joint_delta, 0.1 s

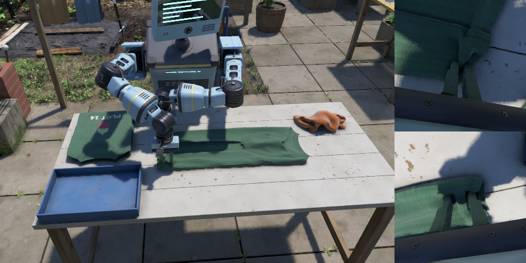R joints 142 14 -123 79 -65 67 54, 584 -89 824, 0 0 -100, 1 -100 0, 28. L joints 122 -2 -93 97 88 -87 -81, 395 -97 818, 1 0 -100, 0 -100 0, 9. Torso joints 317. Base. Camera 1601 -22 1798, -78 5 -63, 6 100 0

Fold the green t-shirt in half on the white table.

R498515506503505497488512 L499500498500499500500499 B500500500
